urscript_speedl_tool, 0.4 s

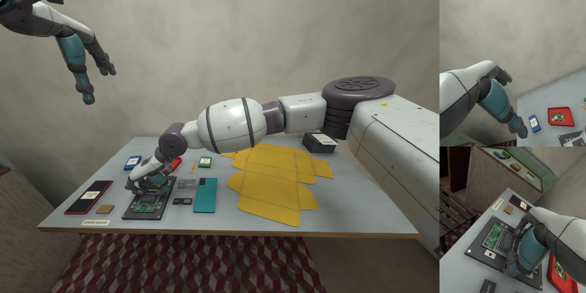R -251 430 366, -2 100 0, -100 -2 2, 28, tips 24 25 134, 26 90 136, 9 56 79. L -321 58 423, -7 94 34, 13 35 -93, 119, tips 22 14 152, 30 -130 154, 6 -130 154. Base. Camera 1248, 0 52 85, 100 0 0

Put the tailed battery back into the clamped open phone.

speedl(in_tool([0.000, -0.007, -0.001, 0.00, 0.00, 0.00]), a=5) # right
rq_move(228) # right
set_thumb([0.000, 0.000, 0.000]) # right
set_index([0.000, 0.000, 0.000]) # right
set_middle([0.000, 0.000, 0.000]) # right
speedl(in_tool([0.000, 0.000, 0.000, 0.00, 0.00, 0.00]), a=5) # left
rq_move(0) # left
set_thumb([0.000, 0.000, 0.000]) # left
set_index([0.000, 0.000, 0.000]) # left
set_middle([0.000, 0.000, 0.000]) # left
set_base([0.000, 0.000, 0.000])
